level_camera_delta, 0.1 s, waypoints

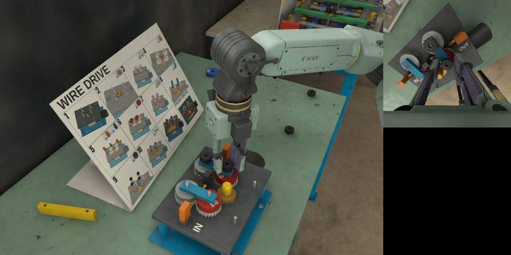R 72 505 485, 0 100 0, 92 0 38, 31. Base. Camera 1467, 0 65 76, 100 0 0

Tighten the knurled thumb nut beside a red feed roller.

R500500499500414500500 B500500500
